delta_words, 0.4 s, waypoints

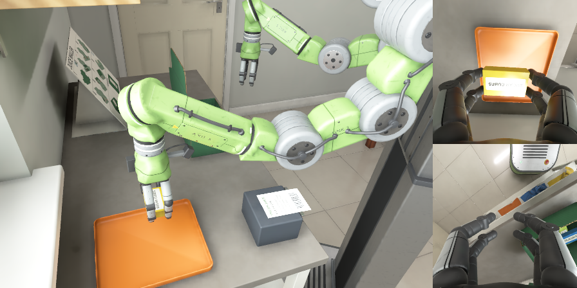R 136 496 1094, 1 100 0, -23 0 -97, 30, tips 19 -23 147, 18 23 146, -18 23 147, -18 -23 147. L -121 526 491, -1 100 -1, 35 0 -94, 70, tips 19 44 147, 18 -41 147, -18 -43 147, -18 43 147. Base. Camera 1506, 2 59 81, 100 -3 0

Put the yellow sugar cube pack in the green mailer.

R right 0 open 1t500500500i500500500m500500500r500500500 L right 114 away 125 cw 1 tipright 1 close 15t500489499i500517498m500518498r500481498 B500500500
